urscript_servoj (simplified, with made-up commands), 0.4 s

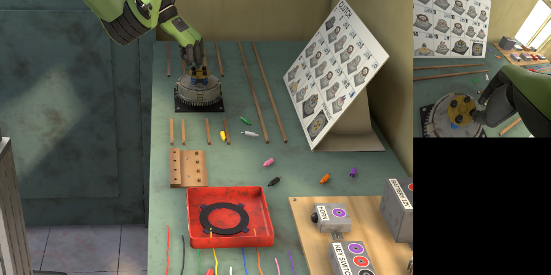R joints 0 37 90 -108 127, 343 -506 128, 10 -14 -99, -65 -76 4, 7, tips 17 30 125, 16 61 126, 6 43 75, -10 40 66. Torso joints 918. Base. Camera -1148 -604 814, 85 3 -53, 5 -100 3
servoj([-0.0064, 0.6401, 1.5702, -1.8848, 2.2246])
rq_move(237)
set_thumb([0.017, 0.030, 0.125])
set_index([0.016, 0.061, 0.126])
set_middle([0.006, 0.043, 0.075])
set_ring([-0.010, 0.040, 0.066])
set_torso([0.918])
set_base([0.000, 0.000, 0.0000])

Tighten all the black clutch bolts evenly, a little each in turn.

servoj([-0.0797, 0.6899, 1.6351, -1.7551, 1.8039])
rq_move(239)
set_thumb([0.016, 0.031, 0.124])
set_index([0.016, 0.062, 0.126])
set_middle([0.006, 0.043, 0.074])
set_base([0.000, 0.000, 0.0001])
